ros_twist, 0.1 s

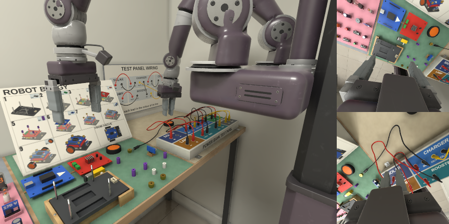R 397 5 135, 7 3 -100, -33 -94 -5, 19. L 310 402 233, 1 0 -100, 30 -95 0, 94. Base. Camera -158 550 358, 68 -68 -27, -70 -71 1

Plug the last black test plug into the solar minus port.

right_twist: {linear: {x: 0.052, y: 0.203, z: -0.009}, angular: {x: 0.05, y: 0.18, z: -1.30}}
right_gripper: {position: 0.019}
left_twist: {linear: {x: -0.004, y: -0.001, z: 0.002}, angular: {x: 0.00, y: 0.00, z: 0.00}}
left_gripper: {position: 0.094}
cmd_vel: {linear: {x: 0.000, y: 0.000}, angular: {z: 0.00}}
